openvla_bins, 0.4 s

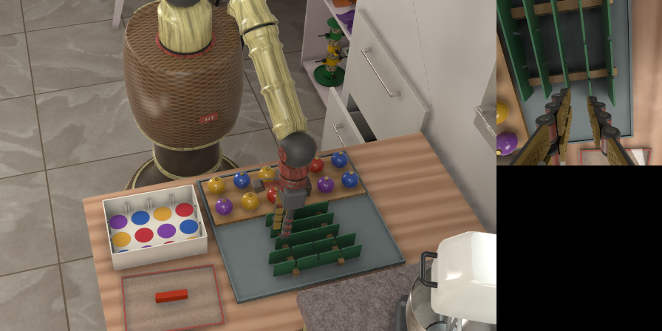R 88 154 1822, -8 69 72, 20 72 -66, 22. Base. Camera 1557, 3 -68 -73

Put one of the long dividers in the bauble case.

148 142 131 130 118 117 42 128 128 128
